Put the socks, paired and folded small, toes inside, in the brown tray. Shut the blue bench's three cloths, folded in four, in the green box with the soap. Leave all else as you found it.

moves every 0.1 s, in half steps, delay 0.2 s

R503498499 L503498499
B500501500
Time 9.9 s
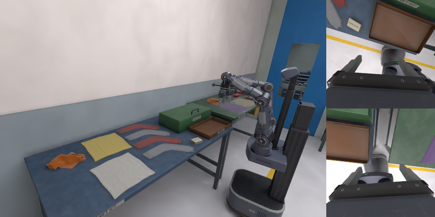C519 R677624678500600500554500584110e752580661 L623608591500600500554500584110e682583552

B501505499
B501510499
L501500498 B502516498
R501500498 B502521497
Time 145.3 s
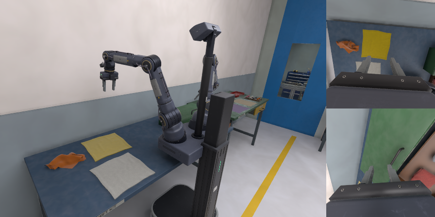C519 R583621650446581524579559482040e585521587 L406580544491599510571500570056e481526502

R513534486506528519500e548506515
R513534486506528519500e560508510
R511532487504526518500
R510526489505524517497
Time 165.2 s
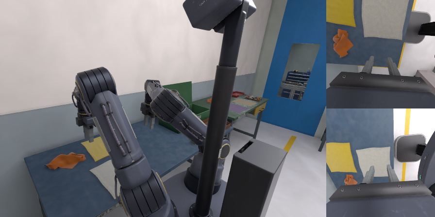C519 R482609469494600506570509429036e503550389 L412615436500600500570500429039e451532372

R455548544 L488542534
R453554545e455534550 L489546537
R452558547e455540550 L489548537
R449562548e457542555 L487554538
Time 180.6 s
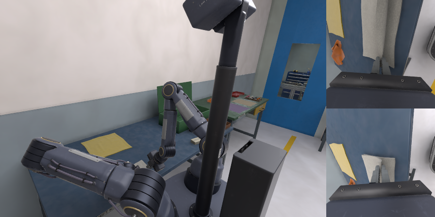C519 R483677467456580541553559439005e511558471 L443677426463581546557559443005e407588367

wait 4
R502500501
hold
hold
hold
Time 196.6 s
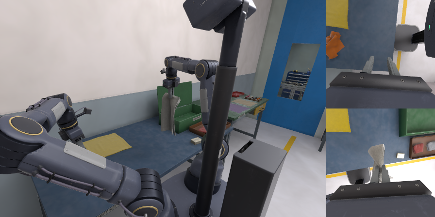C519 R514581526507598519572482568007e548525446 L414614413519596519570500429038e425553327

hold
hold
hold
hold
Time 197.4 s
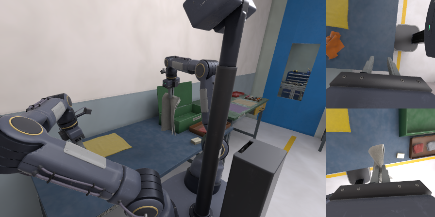C519 R513581526507598519572482568007e548525446 L414614413519596519570500429038e425553327

hold
hold
hold
hold
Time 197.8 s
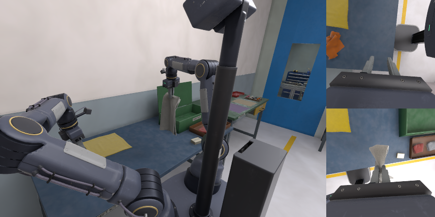C519 R513581526507598519572482568007e548525446 L414614413519596519570500429038e425553327

hold
hold
hold
hold
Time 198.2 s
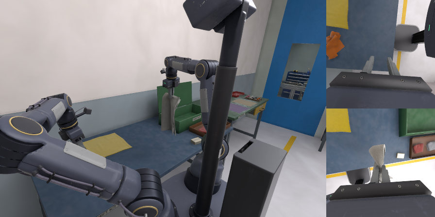C519 R513581526507598519572482568007e548525446 L414614413519596519570500429038e425553327

hold
hold
hold
hold
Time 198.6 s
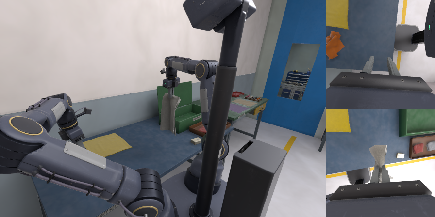C519 R513581526507598519572482568007e548525446 L414614413519596519570500429038e425553327

hold
hold
hold
hold
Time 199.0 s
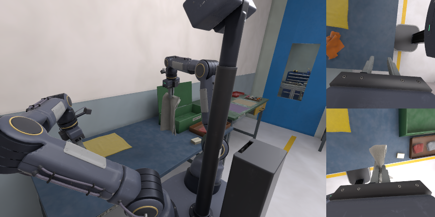C519 R513581526507598519572482568007e548525446 L414614413519596519570500429038e425553327

hold
hold
hold
hold
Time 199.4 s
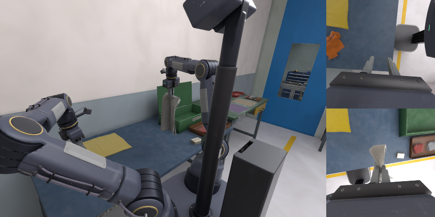C519 R513581526507598519572482568007e548525446 L414614413519596519570500429038e425553327

B500499500
B502495500
B505489500
B509482500
L503498503 B512475500
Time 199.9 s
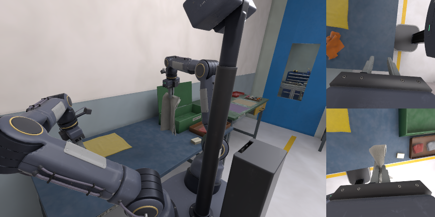C519 R514580526507598519572482567007e548525446 L414615413519596519570501429038e425553327

R505500504 B515468500
B517462500
B520456500
B522451499
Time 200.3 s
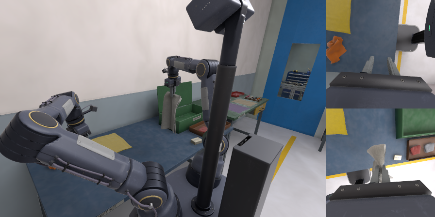C519 R517581536507598519572482567007e551525456 L418615424519596519570500429038e428553337

B524447499
B527442500
B529438500
B530435500
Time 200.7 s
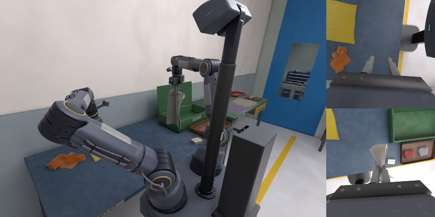C519 R524581553507598519572482567007e559525476 L424614441519596519570500428038e436553358

B530434499
B531433499
B531432500
B531432500
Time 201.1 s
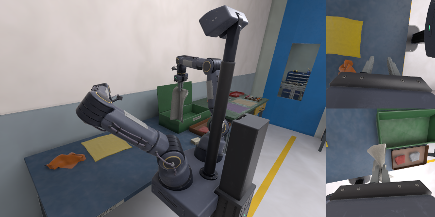C519 R534581581507598519572482567007e570525504 L435614468519596519570500428038e446553385

B532430500
B531432499
B530435500
B529437500
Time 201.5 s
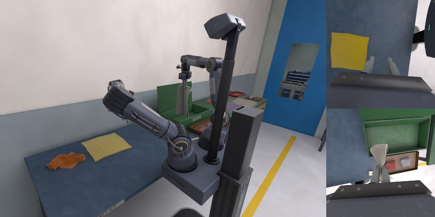C519 R547581613507598519572482567007e581525533 L447614501519596519570501428038e457553414

B528440500
B525445499
B524448499
B521455500
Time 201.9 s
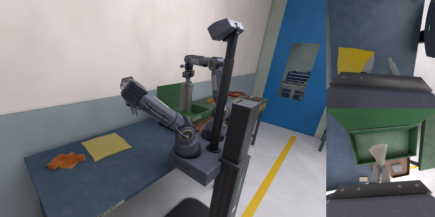C519 R558581640507598518572483567007e591525560 L457614528519597519570500428038e467553441

B519459500
B516465500
B512472500
L499498496500500500500 B510478500
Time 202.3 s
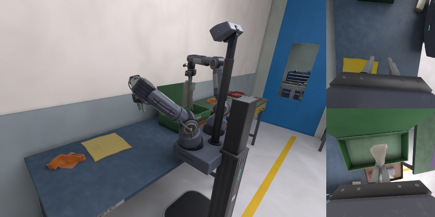C519 R565581660507598519572482567007e599525580 L465614548519596519570500428038e475553461

B507485500
B504492500
hold
hold
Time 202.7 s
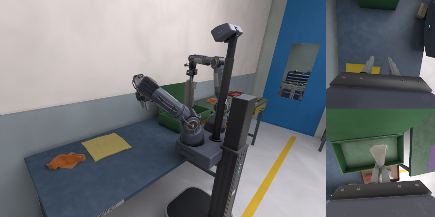C519 R569581669507598519572482567007e603525590 L469614557519597518570500428038e479553471

L501500496
hold
hold
hold
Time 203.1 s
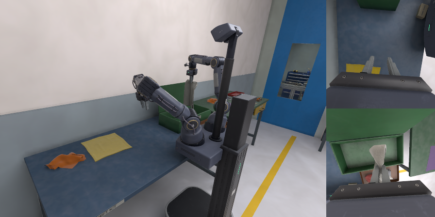C519 R569581670507598519572482567007e603525590 L469614558519596519570500428038e479553472

hold
hold
hold
hold
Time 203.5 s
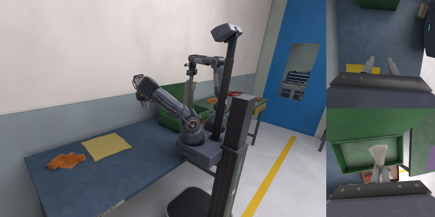C519 R569581670507598519572482567007e603525590 L469614558519596518570500428038e479553472

hold
hold
hold
hold
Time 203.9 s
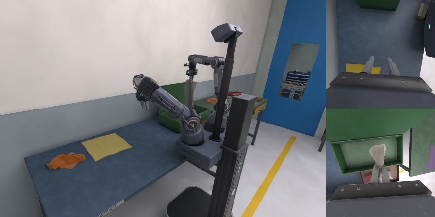C519 R569581670507598519572482567007e603525590 L469614558519596518570500428038e479553472

hold
hold
hold
hold
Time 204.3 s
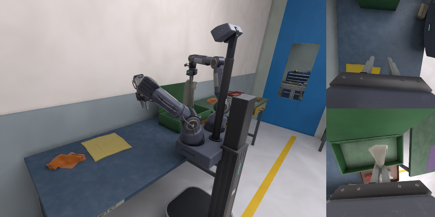C519 R569581670507598519572482567007e603525590 L469614558519596518570500428038e479553472

hold
hold
hold
hold
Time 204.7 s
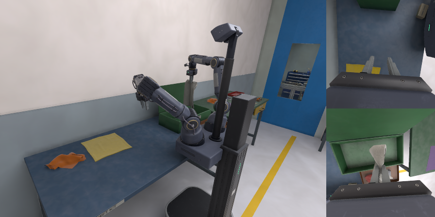C519 R569581670507598519572482567007e603525590 L469614558519596518570500428038e479553472

hold
hold
hold
hold
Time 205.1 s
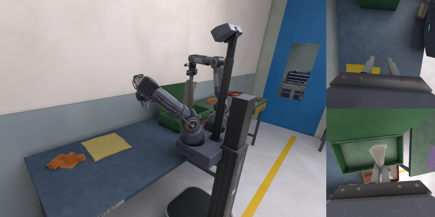C519 R569581670507598519572482567007e603525590 L469614558519596518570500428038e479553472

hold
hold
hold
hold
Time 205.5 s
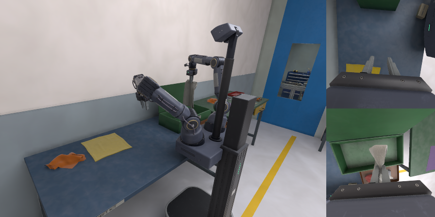C519 R569581670507598519572482567007e603525590 L469614558519596518570500428038e479553472

hold
hold
hold
hold
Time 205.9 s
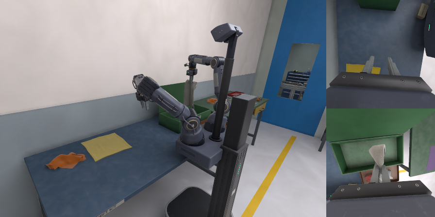C519 R569581670507598519572482567007e603525590 L469614558519596518570500428038e479553472

hold
hold
hold
hold
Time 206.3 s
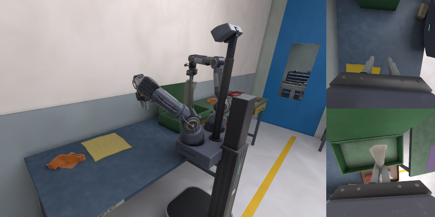C519 R569581670507598519572482567007e603525590 L469614558519596518570500428038e479553472

hold
hold
hold
hold
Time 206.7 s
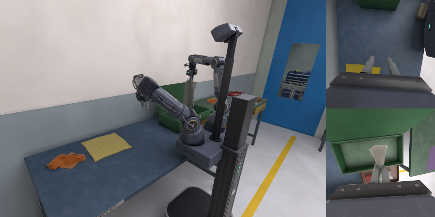C519 R569581670507598519572482567007e603525590 L469614558519596518570500428038e479553472

hold
hold
hold
hold
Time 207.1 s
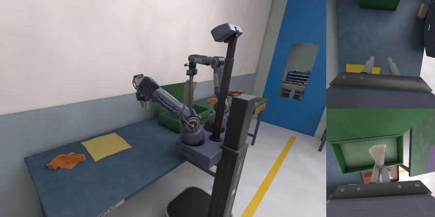C519 R569581670507598519572482567007e603525590 L469614558519596518570500428038e479553472

hold
hold
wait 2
R504518508
R505538517497498501500
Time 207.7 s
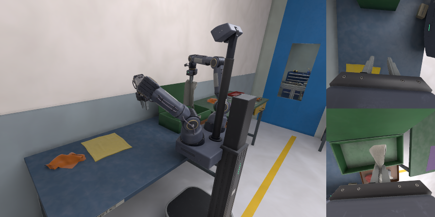C519 R569581670507598519572482567007e603525590 L469614558519596518570500428038e479553472

R506554525496498501500
R507556530496498501500
R508562530496498499500
R512566534496498499500
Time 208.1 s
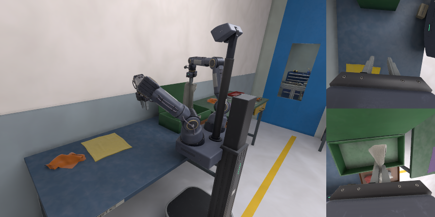C519 R570587674506598517571484568007e601526593 L469614558519596518570500428038e479553472

R513566534496498499500
R516562533496498499500
R519556532497500497500
R522552533497500497500
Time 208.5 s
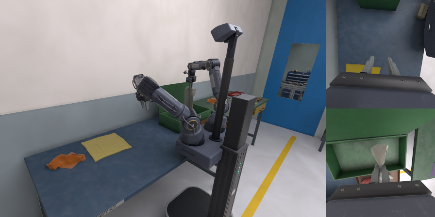C519 R571599680507599514571485569007e595530600 L469614558519596519570500428038e479553472

R525550532497500497500
R527550533
R529548533
R532548535500500500500
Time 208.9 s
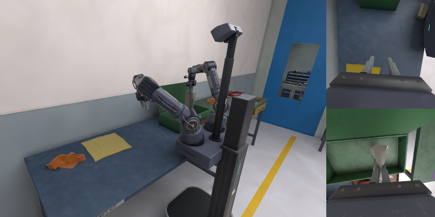C519 R576613688509599510570486570007e592536608 L469614558519596519570500428038e479553472

R534546535
R536546536
R536546536
R537544534e496534535
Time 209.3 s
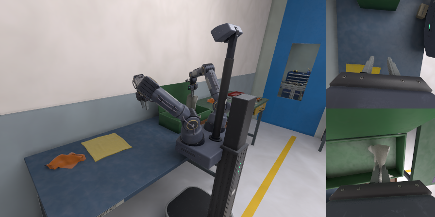C519 R582623695509599510570486570007e591542616 L469614558519596519570500428038e479553472

R534544531
R534546531501500498500
R535548533
R533550533503500499500
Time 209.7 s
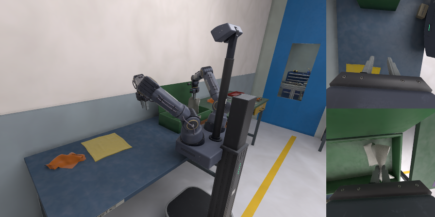C519 R589633702509599510570486570007e591548623 L469614558519596519570500428038e479553472

R532548530
R532546528503498497500
R529540525
R526538524503500499500
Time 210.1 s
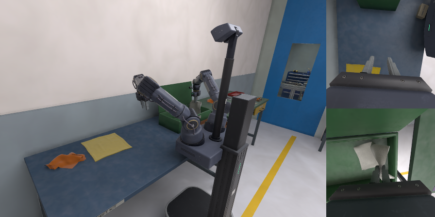C519 R596644709510599510570485570007e593556630 L469614558519596518570500428038e479553472

R519530517503500499500
R515522512503500499500
R509512505
hold
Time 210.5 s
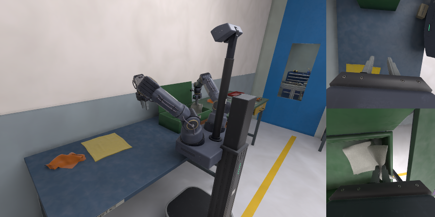C519 R601652714512599512570484570007e594563635 L469614558519597518570500428038e479553472

hold
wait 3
R501496498
hold
hold
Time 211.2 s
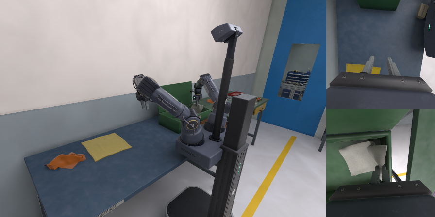C519 R602653715512599512570483570007e595564636 L469614558519597518570500428038e479553472

hold
hold
R493496489506500496500
R482494479512500489500
R474494472513500486500
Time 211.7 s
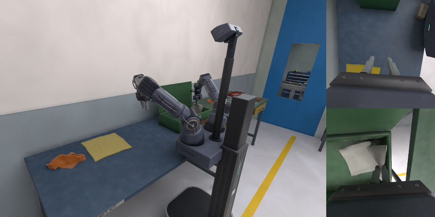C519 R602653715512598512570483570007e595564636 L469614558519597518570500428038e479553472

R473498469514500484500
R476504471513500486500
R478510471513500488500
R482518473513500488500
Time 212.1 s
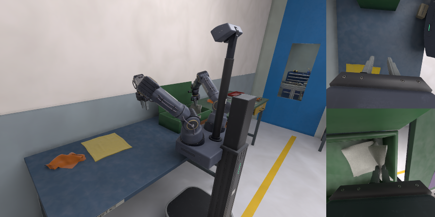C519 R596653710522595522567469567006e587559630 L469614558519597518570500428038e479553472

R483526471513500488500
R484530473512500489500
R483530475510500489500
R483530477510500489500
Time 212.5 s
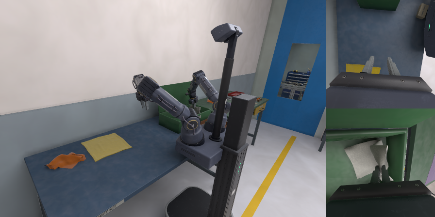C519 R592657704530591530564458564006e577558624 L469614558519597518570500428038e479553472

R482530479510500491500
R484532480510500491500
R482536479510500491500
R484536480510500491500
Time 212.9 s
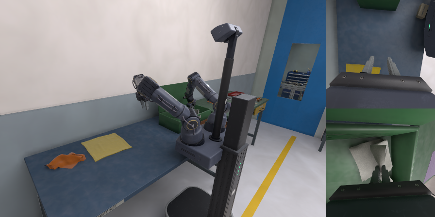C519 R588664700536586536561449561006e566562619 L469614558519597518570500428038e479553472

R483534481507500492500
R487532483506500494500e457544478
R488528485506500494500
R491524488506500496500
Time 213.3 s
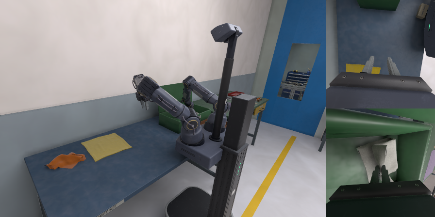C519 R584671696541581541558442558006e556570615 L469614558519597518570500428038e479553472

R493518491503498497500
R498510495503500499500
hold
hold
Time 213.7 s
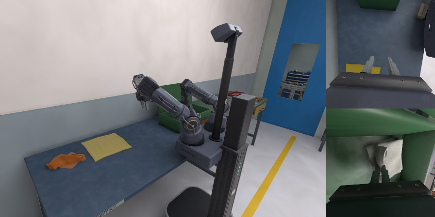C519 R583676694543579544555439556006e550576611 L469614558519596518570500428038e479553472

R503498499
R503498499
hold
R501500498
R499502497500500500508
R498502495
R498500495500500500518
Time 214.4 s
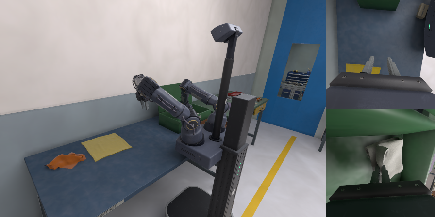C519 R582676694543579544556438556006e550577611 L469614558519596518570500428038e479553472

R496496492
R496496492
R493496491
R491498488497500501500
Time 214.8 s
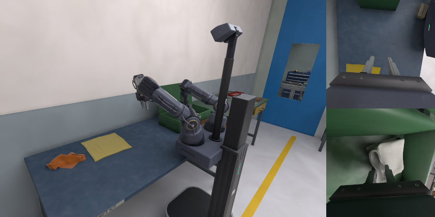C519 R581677693543579544556438556024e549577610 L469614558519596518570500428038e479553472

R486498485496500505500
R485498482494500506500
R482496479493500508500
R480498478491500507500
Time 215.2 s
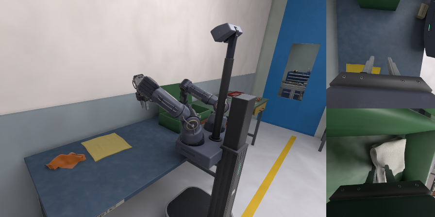C519 R579676691542580543556440557024e549576609 L469615558519596518570500428038e479553472

R482496479490500509500
R484496480490500511506
R488486481487500512500
R487476483485500514511
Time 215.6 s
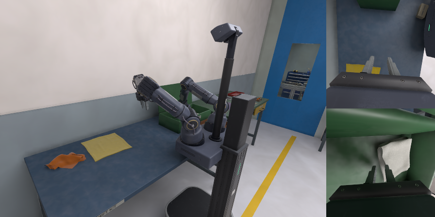C519 R575676687538585538560447560024e551571609 L469615558519596518570500428038e479553472

R489462483483500517500
R491450482483500519505
R492444480481500519500
R494444481481500517506
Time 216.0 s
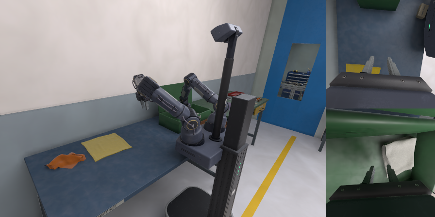C519 R572671683529591529564459565035e559561611 L469615558519596518570500428038e479553472

R496442482484500516500
R496444482487500514506
R497442478487500514500
R502438477485500512506
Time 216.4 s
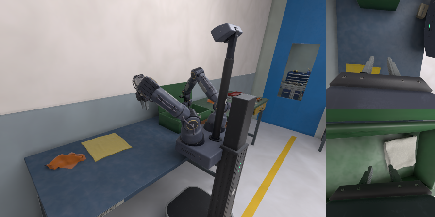C519 R570660679517597518568476569046e572549612 L469614558519596518570500428038e479553472

R504438476485500512500
R504438476487500512506e539468484
R504442476490500511500
R503448478490500509506
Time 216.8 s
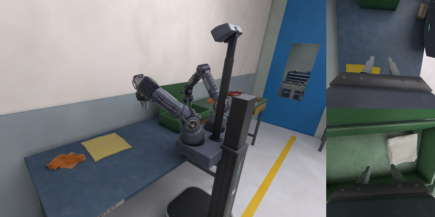C519 R570647675508599508570489571058e583541610 L469614558519596518570500428038e479553472

R504458482492500506500
R505466487494500504500
R503480492
hold
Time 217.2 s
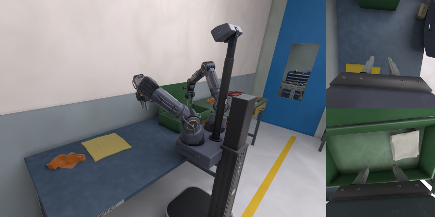C519 R570637670501600501570498571070e590536607 L469614558519596518570500428038e479553472

hold
hold
hold
hold
R503500499
